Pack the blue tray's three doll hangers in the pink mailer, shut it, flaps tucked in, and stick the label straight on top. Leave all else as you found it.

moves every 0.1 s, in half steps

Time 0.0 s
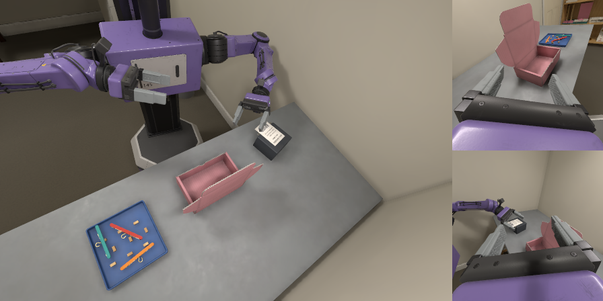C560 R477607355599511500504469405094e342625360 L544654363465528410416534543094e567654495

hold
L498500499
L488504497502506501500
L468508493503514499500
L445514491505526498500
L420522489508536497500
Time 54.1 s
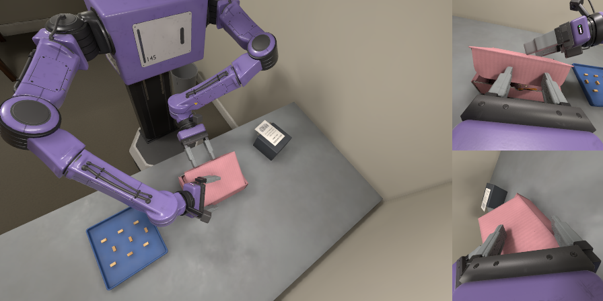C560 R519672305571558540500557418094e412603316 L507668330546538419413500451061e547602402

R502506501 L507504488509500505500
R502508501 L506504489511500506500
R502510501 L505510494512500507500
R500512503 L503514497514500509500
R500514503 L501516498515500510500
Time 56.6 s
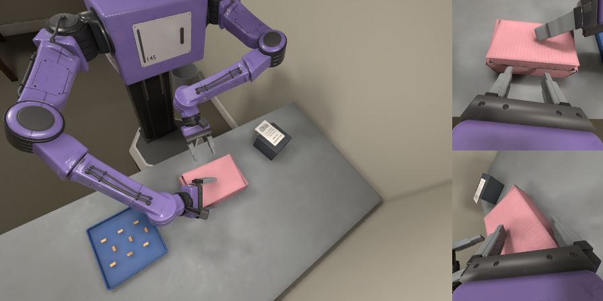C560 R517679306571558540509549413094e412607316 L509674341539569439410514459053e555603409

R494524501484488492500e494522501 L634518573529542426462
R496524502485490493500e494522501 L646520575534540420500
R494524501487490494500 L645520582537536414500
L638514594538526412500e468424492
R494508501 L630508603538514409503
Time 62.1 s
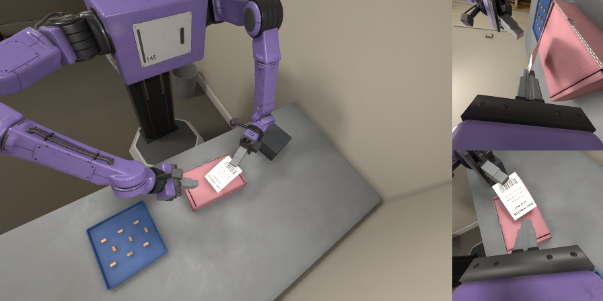C560 R500660307574565519524500403000e386592321 L531661326448518417517598511000e538577403

R506530515500504500500 L464544491509540495500
R506534518 L474548494509530495500e510548488
R508536519498504499500 L483554496507518495500e519546495
R506534518498504499500 L491556498505508494500e521540499
R506526515 L497542500e513526500
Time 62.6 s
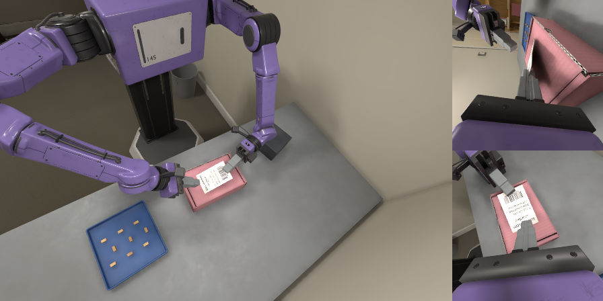C560 R502667310574565517522500402000e388593320 L526672324433525430523597512000e540586401

L500524500501500496500e504514498
hold
hold
hold
hold
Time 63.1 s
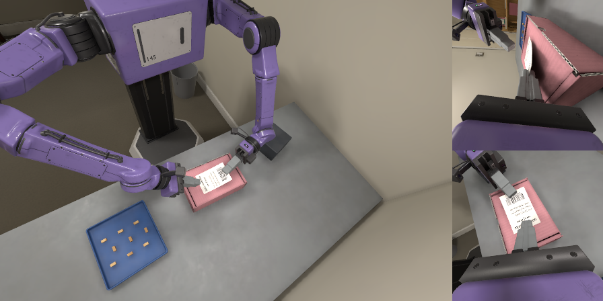C560 R502668311575565516521500402000e388594320 L526674324433526430525596513000e540588401

R519514508
R537528518500498500500
R548540524
R545542524500496500500
R530536517
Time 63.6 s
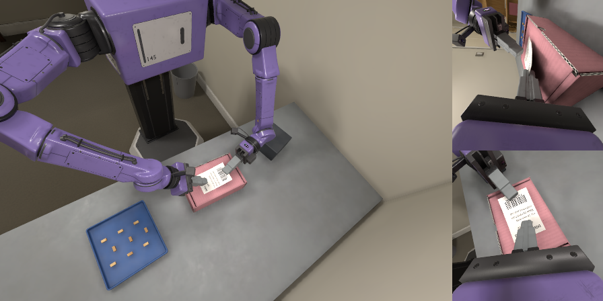C560 R509674314574565517523500403000e396596318 L526674324433526430524596513000e540588401

R515530510
R505520504
L500498500500500500515
hold
L500502500
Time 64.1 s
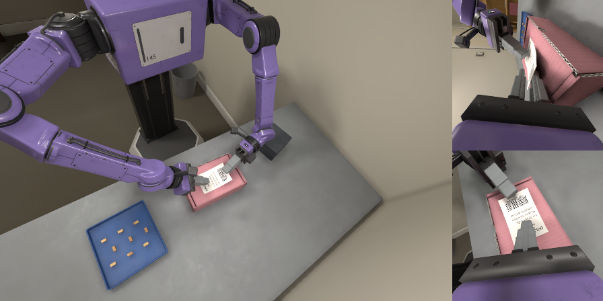C560 R510676315575564517523499403000e398598317 L526674324433526430525596512015e540588400

hold
hold
hold
L506500502
L530494514
L557484528501500498507
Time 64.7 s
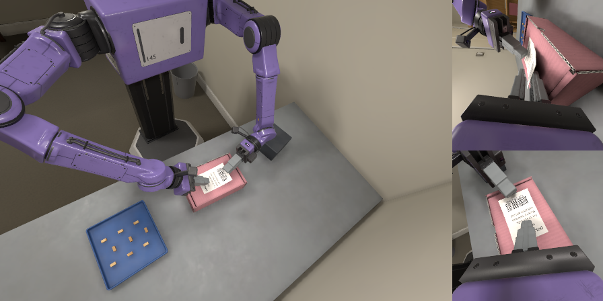C560 R510676315575564517523499403000e398598317 L527673326433526430525596513015e541588401

L575472535504500495500
R502510501 L579460539505500491526
R512500507 L572446535510500482500
R525492513 L563434531513500475540
R544492523 L555422527517500470540
